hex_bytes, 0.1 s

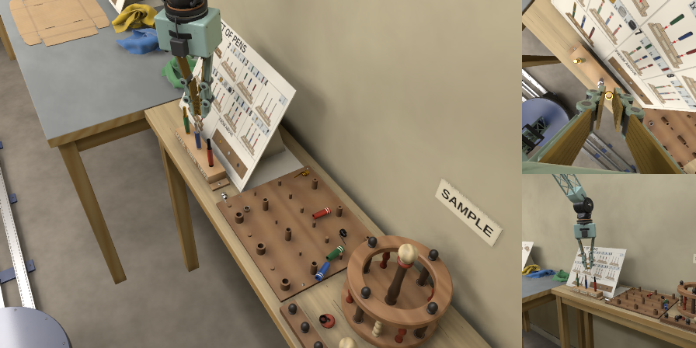R -152 692 924, 2 100 -1, 94 -2 -35, 15. Camera 869, 0 71 71, 100 0 0

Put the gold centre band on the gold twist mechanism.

8A56F28408037FD897FE7
